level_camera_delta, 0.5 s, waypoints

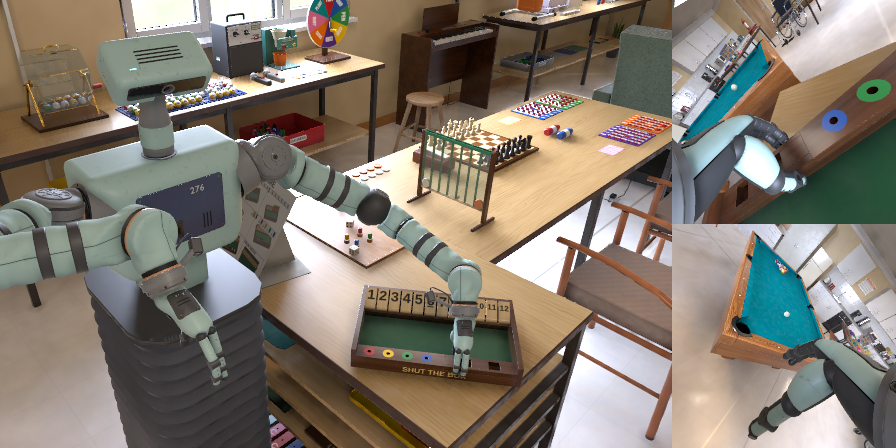R -193 592 628, 0 100 0, 67 0 -74, 81, tips 13 -10 103, 20 89 104, 5 90 105. L 292 941 983, 0 100 0, 2 0 100, 35, tips 13 -14 104, 21 -60 105, 6 -62 106. Base. Camera 973, 1 50 87, 100 -1 0

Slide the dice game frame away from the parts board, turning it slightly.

R500500499t500500500i500500500m500500500 L503496500500500500507t500504500i500497500m500497500 B500500500
